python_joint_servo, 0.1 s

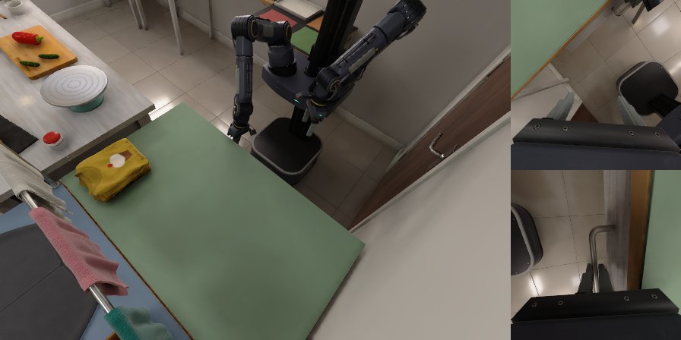R joints -15 68 0 86 -54 28 -29, 551 -40 730, 24 -1 -97, 97 0 24, 10. L joints 4 9 8 120 -30 46 -23, 395 237 962, 17 0 -99, -70 -71 -12, 80. Torso joints 497. Base. Camera 1110 486 1747, -43 -29 -86, -65 75 7
right.servo_j([-0.268, 1.181, -0.006, 1.494, -0.937, 0.495, -0.501])
right.gripper.move(0.010)
left.servo_j([0.078, 0.157, 0.132, 2.091, -0.531, 0.802, -0.409])
left.gripper.move(0.080)
torso.move(0.497)
base.move(0.000, 0.000, 0.000)

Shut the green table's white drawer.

right.servo_j([-0.291, 1.176, -0.038, 1.517, -0.960, 0.452, -0.459])
right.gripper.move(0.025)
left.servo_j([0.077, 0.156, 0.132, 2.092, -0.531, 0.802, -0.410])
